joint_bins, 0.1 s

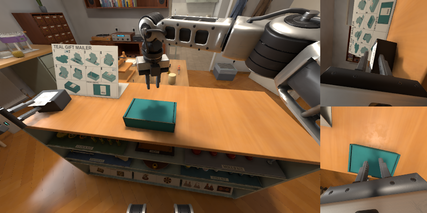R joints 105 3 -96 65 -81 85 -135, 530 32 172, 17 5 -98, 28 -96 0, 30. L joints 61 74 -106 43 48 66 -39, 502 600 76, 94 -35 0, 0 1 -100, 30. Torso joints 333. Base. Head 0 42. Camera 124 0 413, 74 0 -67, 0 -100 0

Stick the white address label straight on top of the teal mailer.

128 128 128 128 128 128 128 70 128 128 128 128 128 128 128 71 128 128 128 128 128 128
